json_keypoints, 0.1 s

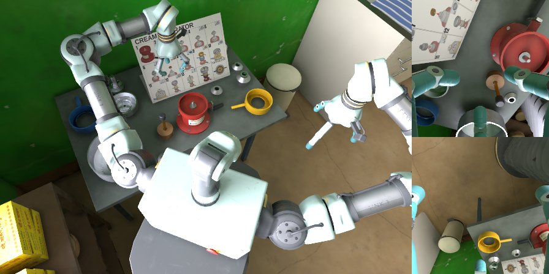R 360 -274 357, 0 0 -100, 0 100 0, 142, tips 0 -82 147, 71 41 147, -71 41 147. L 494 313 259, 0 0 -100, 24 -97 0, 60, tips 0 42 144, 31 -18 138, -31 -18 138. Base. Camera -162 -50 1055, 46 14 -88, 35 -94 3
{"right": {"points": [359.9, -274.3, 476.9, 359.5, -355.0, 356.7, 359.7, -192.9, 357.2], "thumb": [0.0, -81.8, 146.7], "index": [70.7, 40.8, 146.7], "middle": [-70.7, 40.8, 146.7]}, "left": {"points": [494.2, 313.0, 379.1, 503.7, 274.0, 259.2, 484.8, 351.5, 259.0], "thumb": [0.0, 41.6, 143.6], "index": [31.1, -18.1, 137.7], "middle": [-31.1, -18.1, 137.8]}, "base": [0.0, 0.0, 0.000]}

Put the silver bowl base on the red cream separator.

{"right": {"points": [360.0, -274.0, 477.0, 359.6, -354.7, 356.7, 359.7, -192.6, 357.2]}, "left": {"points": [495.4, 385.5, 364.8, 504.2, 356.5, 244.8, 486.5, 413.8, 244.7], "thumb": [0.0, 30.6, 143.6], "index": [18.1, -10.1, 131.8], "middle": [-18.1, -10.1, 131.8]}}
